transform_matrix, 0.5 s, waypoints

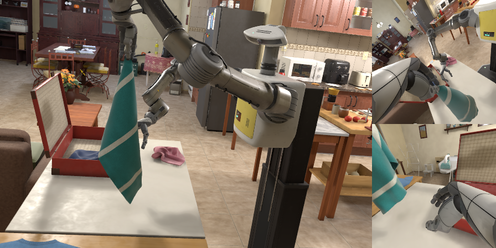R 553 -168 182, 5 64 -77, 100 -2 5, 48, tips 13 18 134, 25 83 135, 7 83 135, -11 83 131. L 630 79 608, 0 1 -100, 28 96 0, 0, tips 18 -47 132, 25 -63 135, 7 -62 134, -11 -58 131. Base. Camera 719 1344 762, -24 -93 -29, -97 21 11
right matrix: -0.021 0.999 0.048 0.553 0.769 -0.015 0.640 -0.168 0.639 0.051 -0.767 0.182; gripper: 0.048; thumb: 0.013 0.018 0.134; index: 0.025 0.083 0.135; middle: 0.007 0.083 0.135; ring: -0.011 0.083 0.131
left matrix: -0.959 0.283 -0.002 0.630 0.283 0.959 0.006 0.079 0.004 0.005 -1.000 0.608; gripper: 0.000; thumb: 0.018 -0.047 0.132; index: 0.025 -0.063 0.135; middle: 0.007 -0.062 0.134; ring: -0.011 -0.058 0.131
base: 0.000 0.000 0.000

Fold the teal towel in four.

right matrix: -0.021 0.999 0.049 0.553 0.769 -0.015 0.640 -0.168 0.639 0.051 -0.767 0.182; gripper: 0.049; middle: 0.007 0.082 0.135
left matrix: -0.959 0.283 -0.002 0.630 0.283 0.959 0.005 0.078 0.004 0.005 -1.000 0.608; thumb: 0.018 -0.056 0.129; index: 0.023 -0.054 0.132; middle: 0.006 -0.059 0.133
